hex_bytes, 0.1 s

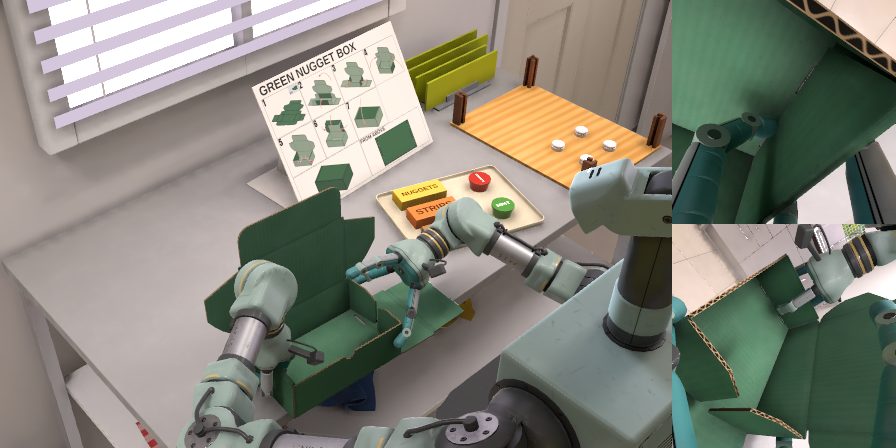R 50 1071 1109, -76 29 -58, -64 -48 60, 142, tips 0 -92 141, 74 43 145, -86 50 135. L -119 1144 992, -6 99 9, 13 10 -99, 8, tips 0 13 144, 13 -7 144, -9 -2 143. Base. Camera 1164, 0 63 78, 100 0 0

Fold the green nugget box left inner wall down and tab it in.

8008008008008008000008008008008008008008008008008008027FB800800800F1E80084B81A84D7D38237AD7F4823800800800
